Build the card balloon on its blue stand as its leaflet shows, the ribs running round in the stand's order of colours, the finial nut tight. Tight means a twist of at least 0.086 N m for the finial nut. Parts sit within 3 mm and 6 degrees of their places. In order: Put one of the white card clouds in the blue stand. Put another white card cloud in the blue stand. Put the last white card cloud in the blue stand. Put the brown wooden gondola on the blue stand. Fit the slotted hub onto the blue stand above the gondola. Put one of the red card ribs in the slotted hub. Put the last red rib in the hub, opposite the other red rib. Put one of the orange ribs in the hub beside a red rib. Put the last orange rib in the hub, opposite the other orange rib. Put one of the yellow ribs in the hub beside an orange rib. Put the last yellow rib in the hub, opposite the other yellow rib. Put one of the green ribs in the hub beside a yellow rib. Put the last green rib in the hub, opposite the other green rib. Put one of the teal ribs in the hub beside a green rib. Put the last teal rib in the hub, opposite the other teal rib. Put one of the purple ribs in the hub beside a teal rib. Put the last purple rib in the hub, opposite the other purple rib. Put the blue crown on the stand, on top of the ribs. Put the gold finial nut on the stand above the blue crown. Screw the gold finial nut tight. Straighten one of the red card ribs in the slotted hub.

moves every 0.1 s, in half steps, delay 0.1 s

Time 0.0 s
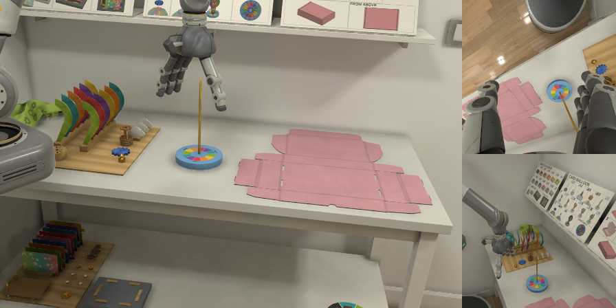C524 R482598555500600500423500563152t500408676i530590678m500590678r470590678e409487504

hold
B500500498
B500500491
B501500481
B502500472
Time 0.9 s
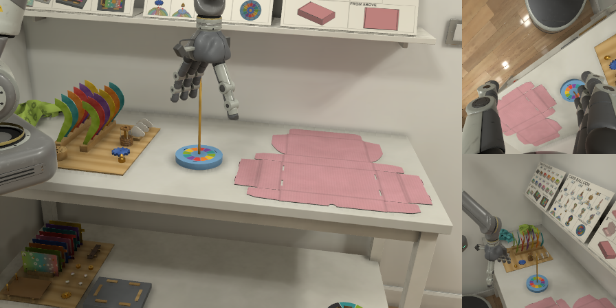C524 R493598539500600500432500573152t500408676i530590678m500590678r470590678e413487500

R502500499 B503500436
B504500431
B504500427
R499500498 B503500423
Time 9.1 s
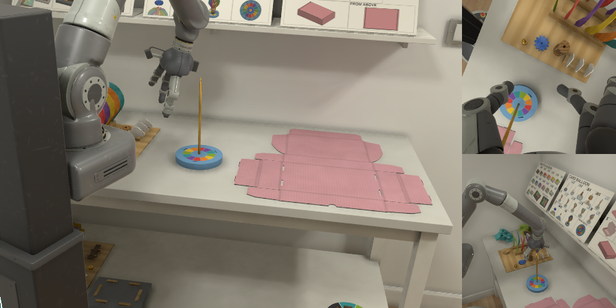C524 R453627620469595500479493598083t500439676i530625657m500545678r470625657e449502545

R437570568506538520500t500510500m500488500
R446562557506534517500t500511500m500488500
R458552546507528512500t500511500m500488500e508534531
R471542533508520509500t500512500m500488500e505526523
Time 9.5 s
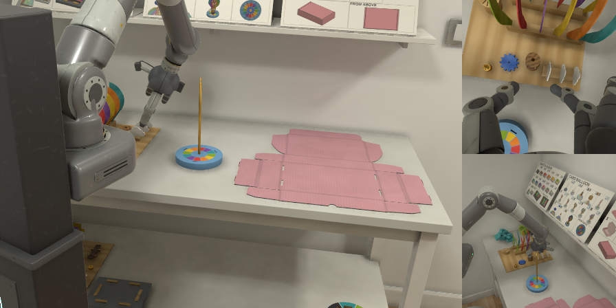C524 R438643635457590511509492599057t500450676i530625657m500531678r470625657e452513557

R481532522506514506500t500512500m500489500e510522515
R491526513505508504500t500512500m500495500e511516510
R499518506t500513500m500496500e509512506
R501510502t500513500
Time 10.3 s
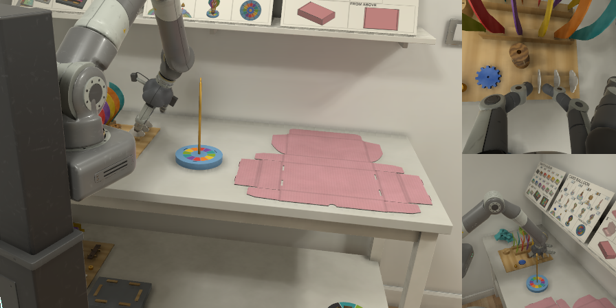C524 R433652641454587519520489597017t500476676i530625657m500516678r470625657e453519562

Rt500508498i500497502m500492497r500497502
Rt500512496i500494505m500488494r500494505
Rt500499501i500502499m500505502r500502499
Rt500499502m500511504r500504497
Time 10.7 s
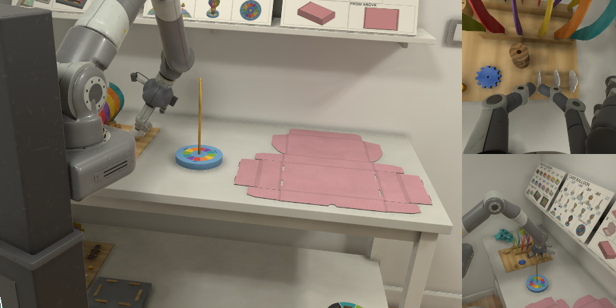C524 R433652641454587519520489597000t500483674i530621659m500505674r470621660e453519562

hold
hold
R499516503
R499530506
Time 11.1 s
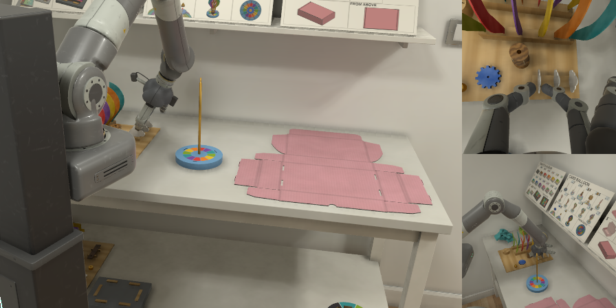C524 R433652641454587519520489597010t500482676i530625657m500515678r470625657e453519562

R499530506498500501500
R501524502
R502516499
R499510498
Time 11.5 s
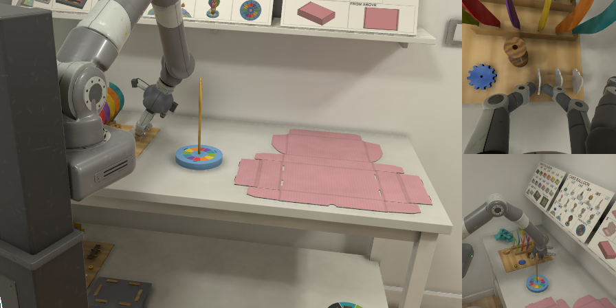C524 R433658642454587519520490597011t500482676i530625657m500516678r470625657e455523565

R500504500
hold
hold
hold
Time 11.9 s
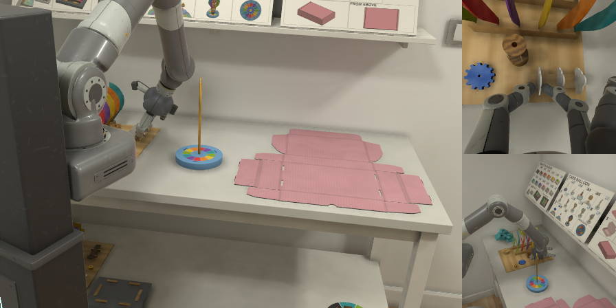C524 R433659642454587519520490597011t500482676i530625657m500516678r470625657e455524565

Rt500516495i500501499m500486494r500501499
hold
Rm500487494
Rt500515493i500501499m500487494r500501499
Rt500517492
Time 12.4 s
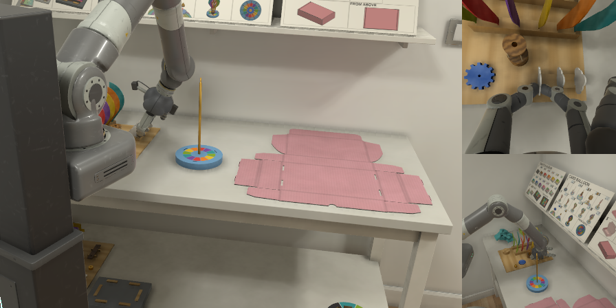C524 R433659642454587519520490597000t500490674i530626656m500511676r470626656e455524565

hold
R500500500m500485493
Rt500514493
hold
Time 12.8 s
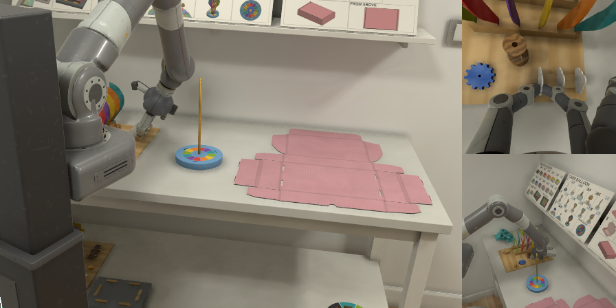C524 R433659642454587519520490597000t500492673i530626655m500513676r470626655e455524565

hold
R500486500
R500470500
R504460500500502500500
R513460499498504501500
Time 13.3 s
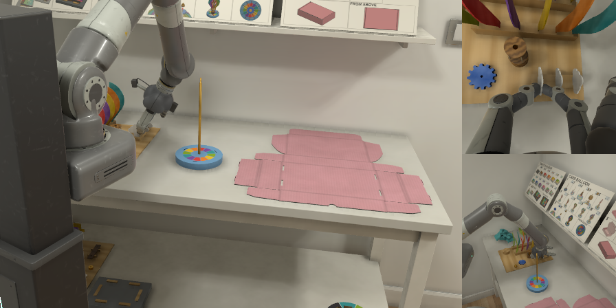C524 R433656642454587519520490597000t500492673i530626655m500513676r470626655e454522564

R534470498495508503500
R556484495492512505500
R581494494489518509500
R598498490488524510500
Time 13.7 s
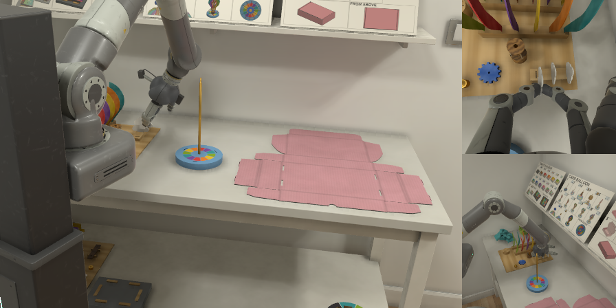C524 R440650641454587519527493596000t500492673i530626655m500513676r470626655e456519561

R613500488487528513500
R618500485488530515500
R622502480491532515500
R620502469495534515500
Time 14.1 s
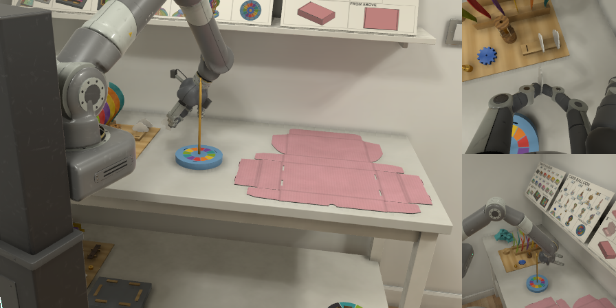C524 R464649639450584521546506589000t500493673i530626655m500513676r470626655e466524559

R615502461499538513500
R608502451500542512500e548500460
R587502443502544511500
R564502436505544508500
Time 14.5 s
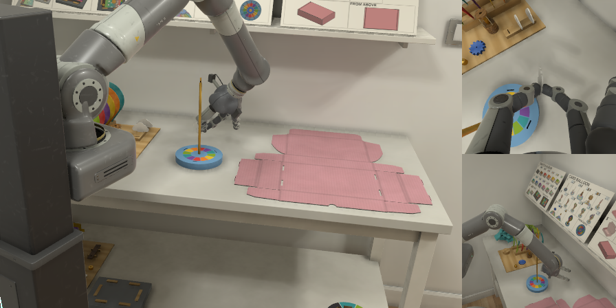C524 R490650631449579533568514572000t500493673i530626655m500513676r470626655e479527552

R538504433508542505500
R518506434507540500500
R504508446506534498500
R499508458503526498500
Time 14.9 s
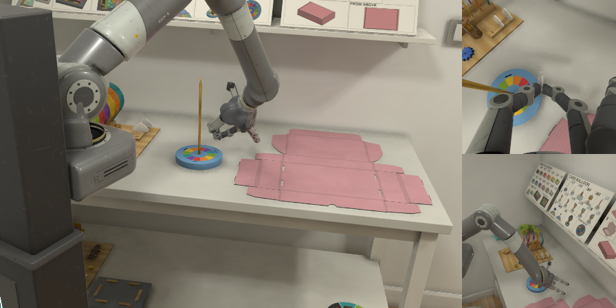C524 R500651617460575552587514547000t500493673i530626655m500513676r470626655e484520540

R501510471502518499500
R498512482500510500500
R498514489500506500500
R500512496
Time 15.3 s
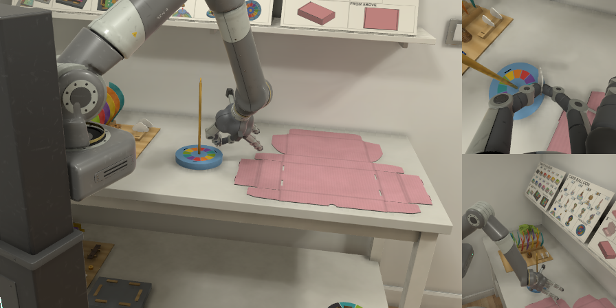C524 R500653610469574559593512533000t500493673i530626655m500513676r470626655e485516534

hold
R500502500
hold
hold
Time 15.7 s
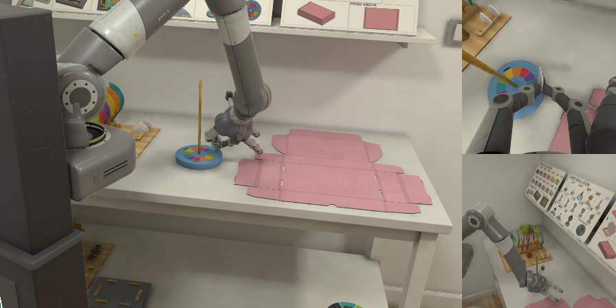C524 R500655610470574560594512532000t500493673i530626655m500513676r470626655e486517534

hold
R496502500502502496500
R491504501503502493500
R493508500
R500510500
